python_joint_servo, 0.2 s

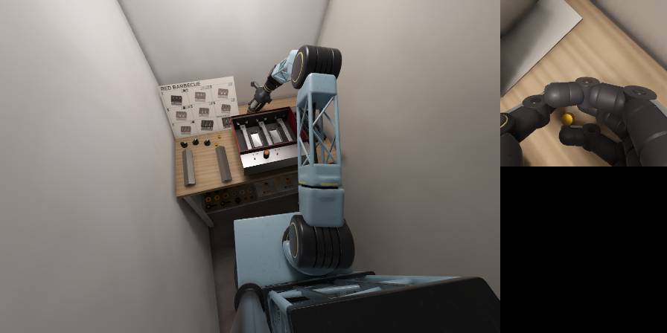R joints 9 58 8 69 28 50 18, 941 59 47, 16 46 -87, 77 -61 -18, 20, tips 0 -41 176, 30 -23 135, 0 2 172, -30 -16 151. Torso joints 497. Base. Camera 9 195 795, 53 -7 -84, -13 -99 0
arm.servo_j([0.160, 1.010, 0.145, 1.202, 0.492, 0.872, 0.310])
arm.gripper.move(0.020)
arm.move_thumb(0.000, -0.041, 0.176)
arm.move_index(0.030, -0.023, 0.135)
arm.move_middle(0.000, 0.002, 0.172)
arm.move_ring(-0.030, -0.016, 0.151)
torso.move(0.497)
base.move(0.000, 0.000, 0.000)

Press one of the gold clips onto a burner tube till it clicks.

arm.servo_j([0.178, 0.999, 0.153, 1.247, 0.498, 0.846, 0.284])
arm.move_thumb(0.000, -0.041, 0.175)
arm.move_index(0.030, -0.024, 0.134)
arm.move_ring(-0.030, -0.016, 0.152)
